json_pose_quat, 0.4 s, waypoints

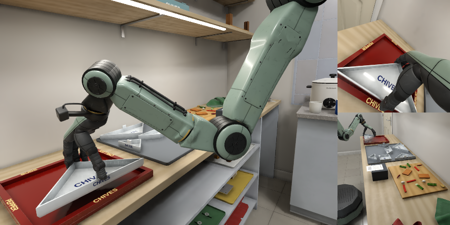R 494 379 77, -10 -3 -100, 100 1 -10, 115, tips 19 -16 146, 30 132 146, 3 135 147, -16 125 145. Base. Camera -2 628 333, 61 -76 -21, -78 -62 -4
{"arm": {"position": [0.494, 0.379, 0.077], "rotation": [0.025, -0.701, -0.712, 0.043], "gripper": 0.115, "thumb": [0.019, -0.016, 0.146], "index": [0.030, 0.132, 0.146], "middle": [0.003, 0.135, 0.147], "ring": [-0.016, 0.125, 0.145]}, "base": [0.000, 0.000, 0.000]}

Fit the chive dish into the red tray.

{"arm": {"position": [0.493, 0.380, 0.055], "rotation": [0.025, -0.701, -0.711, 0.045], "thumb": [0.015, 0.006, 0.148], "index": [0.019, 0.100, 0.152], "middle": [0.013, 0.109, 0.150]}}
